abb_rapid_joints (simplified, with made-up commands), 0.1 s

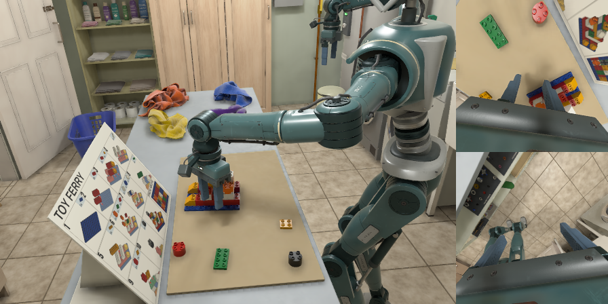R joints -12 118 19 122 -64 80 -142, 346 -333 249, 0 0 -100, 0 -100 0, 110. L joints 84 92 -93 90 -89 81 -109, 354 568 98, 0 -2 -100, 96 -28 1, 45. Torso joints 431. Base. Camera -108 1189 644, 48 -74 -47, -85 -52 -5
T_ROB_R: MoveAbsJ [-12.1,117.6,19.4,122.2,-64.1,80.4,-142.3], v10, fine, tool0;
T_ROB_R: g_MoveTo 110.0;
T_ROB_L: MoveAbsJ [83.8,92.1,-93.0,89.9,-88.8,80.7,-108.7], v10, fine, tool0;
T_ROB_L: g_MoveTo 44.5;
Set_torso [430.7];
Set_base [0.0,0.0,0.0];

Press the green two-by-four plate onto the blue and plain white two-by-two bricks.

T_ROB_L: MoveAbsJ [82.5,94.9,-93.4,88.7,-88.2,78.9,-103.3], v200, fine, tool0;
Set_base [-0.1,0.1,0.0];
